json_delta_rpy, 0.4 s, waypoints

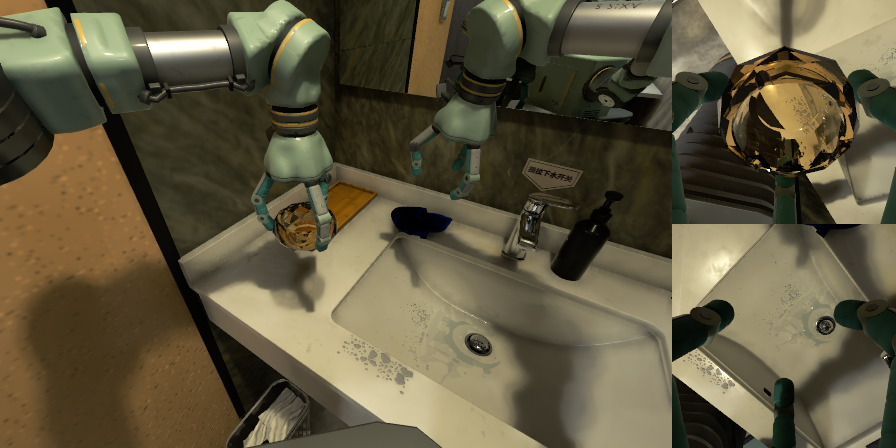R 566 -298 251, 22 2 -98, -43 -89 -12, 80, tips 0 -48 146, 41 24 147, -42 24 146. L 499 -31 225, 0 0 -100, 77 -63 0, 94, tips 0 57 147, 45 -24 147, -50 -28 147. Base. Head -10 36. Camera 113 -17 503, 79 -14 -59, -17 -98 0

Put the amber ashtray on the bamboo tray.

{"right": {"position": {"x": -40.6, "y": 16.8, "z": 1.1}, "rotation": {"roll": -1.6, "pitch": 11.0, "yaw": 15.0}, "grip": 0.57, "thumb": {"thumb_x": 0.0, "thumb_y": -0.3, "thumb_z": 0.5}, "index": {"index_x": 0.3, "index_y": -0.3, "index_z": 0.6}, "middle": {"middle_x": 0.4, "middle_y": -0.1, "middle_z": -0.2}}, "left": {"position": {"x": -0.1, "y": 0.0, "z": 1.0}, "grip": 0.56, "thumb": {"thumb_x": 0.0, "thumb_y": -17.8, "thumb_z": -0.8}, "index": {"index_x": -23.5, "index_y": 13.1, "index_z": -5.0}, "middle": {"middle_x": 24.0, "middle_y": 14.9, "middle_z": -3.0}}}
